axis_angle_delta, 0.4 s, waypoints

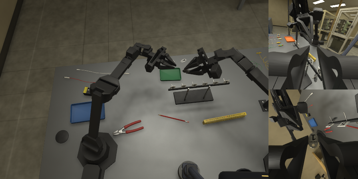R 416 40 281, -17 86 -49, -32 -52 -79, 21. L 441 107 276, -45 -89 -6, -88 44 14, 16. Camera -143 178 1094, 47 11 -87, 11 -99 -7

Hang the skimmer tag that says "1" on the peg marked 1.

right position: 3.5 -5.6 -3.9; rotation: -0.56 -0.69 0.47 15.6; gripper: 2.1
left position: 0.4 0.9 0.1; rotation: -0.33 0.28 0.90 0.2
